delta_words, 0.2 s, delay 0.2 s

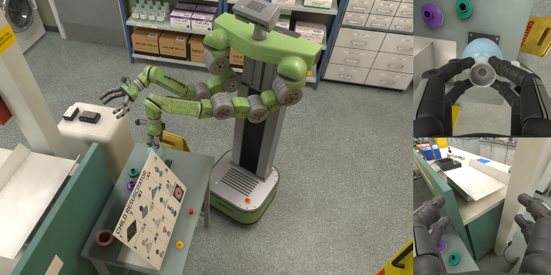R -442 1030 1129, -74 28 -62, -64 0 77, 108, tips 18 -62 146, 18 62 147, -18 62 147, -18 -62 147. L -242 1188 1050, -8 100 1, 12 0 99, 18, tips 21 16 145, 18 -18 145, -18 -18 146, -18 18 146. Base. Camera 1392, 0 74 67, 100 0 0

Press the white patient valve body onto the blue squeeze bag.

R right 0 open 1t501500500i500499500m500500500r500500500 L down 2 tipaway 0 open 16t498511501i500491501m500490500r500509500 B500500500
